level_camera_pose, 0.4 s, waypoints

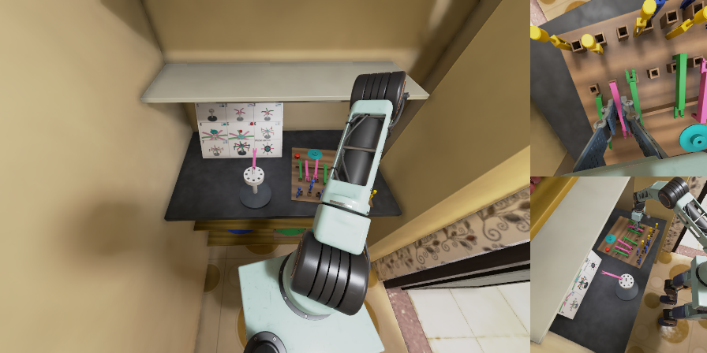R 430 705 556, -1 100 0, -100 -1 10, 11. Camera 753, 0 80 60, 100 0 0
R607676389499600500400499510011

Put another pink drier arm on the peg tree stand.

R606663388500600499401500512007
